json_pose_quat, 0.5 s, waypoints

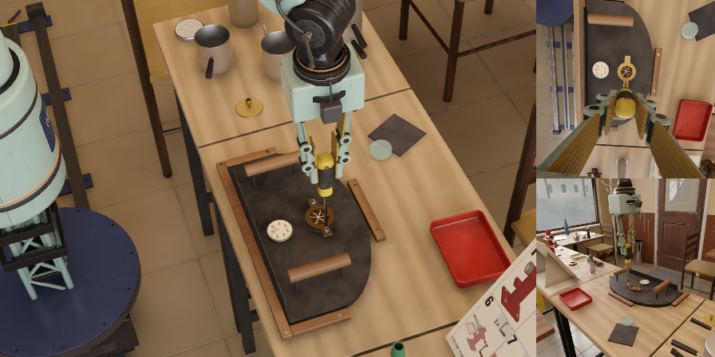R 616 -545 224, 0 0 -100, 100 -7 0, 31. Camera 283 -1513 1411, 15 63 -76, 95 -30 -6
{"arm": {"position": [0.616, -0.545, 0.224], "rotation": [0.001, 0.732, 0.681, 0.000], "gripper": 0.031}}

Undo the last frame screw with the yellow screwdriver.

{"arm": {"position": [0.615, -0.532, 0.229], "rotation": [-0.001, 0.940, 0.342, 0.000], "gripper": 0.020}}
